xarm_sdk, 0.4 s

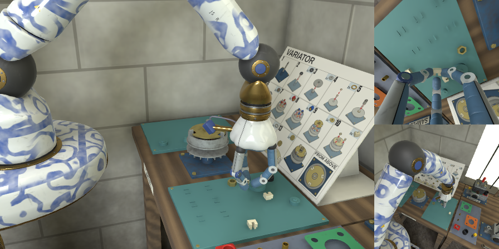R 511 -142 864, 0 0 -100, 89 46 0, 13, tips 0 -16 146, 14 10 146, -9 6 144. Base. Camera 205 -702 1265, 26 88 -40, 96 -29 0
arm.set_servo_cartesian([510.9, -141.6, 864.4, -179.9, 0.2, 117.2])
arm.set_gripper_position(78)
arm.move_thumb(0.0, -15.7, 146.3)
arm.move_index(13.9, 9.9, 146.0)
arm.move_middle(-9.4, 5.6, 144.0)
base.move(0.0, 0.0, 0.0)

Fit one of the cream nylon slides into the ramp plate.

arm.set_servo_cartesian([498.6, -106.0, 895.0, -179.9, 0.2, 86.2])
arm.set_gripper_position(0)
arm.move_thumb(0.0, -11.3, 144.4)
arm.move_index(10.9, 3.9, 144.0)
arm.move_middle(-9.3, 5.7, 143.9)
base.move(-0.1, 0.0, 0.0)
